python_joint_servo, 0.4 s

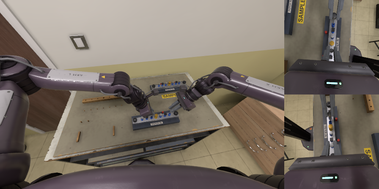R joints 92 69 -101 110 -61 27 -143, 425 -188 134, -8 58 -81, 99 14 0, 12. L joints 99 27 -107 114 -45 -1 -84, 408 -70 134, 7 -49 -87, -99 -15 0, 12. Torso joints 796. Base. Head -2 50. Camera 133 -4 622, 64 -2 -77, -3 -100 0
right.servo_j([1.610, 1.208, -1.757, 1.928, -1.060, 0.476, -2.488])
right.gripper.move(0.012)
left.servo_j([1.736, 0.467, -1.871, 1.995, -0.790, -0.010, -1.471])
left.gripper.move(0.012)
torso.move(0.796)
base.move(0.000, 0.000, 0.000)
head.move(-0.029, 0.868)

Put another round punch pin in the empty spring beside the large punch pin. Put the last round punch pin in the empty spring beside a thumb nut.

right.servo_j([1.587, 1.203, -1.765, 1.919, -1.040, 0.462, -2.500])
right.gripper.move(0.000)
left.servo_j([1.714, 0.457, -1.884, 1.983, -0.775, -0.029, -1.486])
left.gripper.move(0.000)
